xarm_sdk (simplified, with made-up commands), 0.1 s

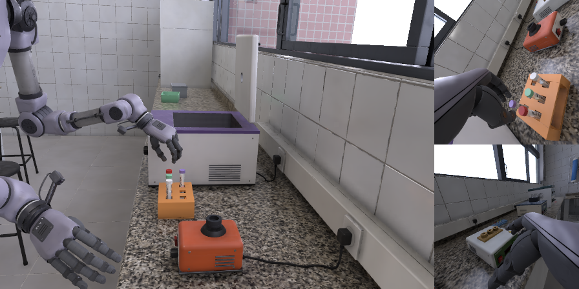R 502 -228 990, 73 27 -63, 54 -80 28, 96, tips 15 -12 123, 26 105 124, 5 106 125, -16 106 122, -40 102 103. L 473 339 986, 23 24 -94, -93 33 -15, 27, tips 15 -26 124, 22 -68 126, 5 -67 125, -11 -40 67, -27 -38 60. Base. Camera 770 -778 1391, -11 95 -29, 99 13 4
right.set_servo_cartesian([501.7, -227.7, 990.0, 156.4, -46.4, 51.6])
right.set_gripper_position(850)
right.move_thumb(15.0, -12.0, 123.1)
right.move_index(25.9, 105.4, 124.4)
right.move_middle(5.0, 106.3, 125.3)
right.move_ring(-16.1, 106.2, 121.7)
right.move_little(-39.7, 102.0, 103.2)
left.set_servo_cartesian([472.8, 338.9, 985.9, -171.1, 17.4, -106.8])
left.set_gripper_position(238)
left.move_thumb(15.2, -25.7, 124.0)
left.move_index(22.3, -67.9, 125.6)
left.move_middle(5.0, -67.4, 125.3)
left.move_ring(-11.3, -40.0, 66.5)
left.move_little(-27.0, -37.5, 59.6)
base.move(0.0, 0.0, 0.0)

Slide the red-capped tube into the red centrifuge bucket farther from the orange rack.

right.set_servo_cartesian([501.9, -227.7, 990.3, 156.4, -46.5, 51.6])
left.set_servo_cartesian([472.5, 338.9, 984.7, -171.5, 17.5, -107.5])
left.set_gripper_position(236)
left.move_thumb(14.8, -25.5, 124.3)
left.move_index(22.3, -67.6, 125.7)
left.move_middle(5.0, -66.8, 124.9)
left.move_ring(-11.3, -40.4, 66.3)
left.move_little(-26.7, -37.6, 59.5)
base.move(0.1, 0.2, 0.0)
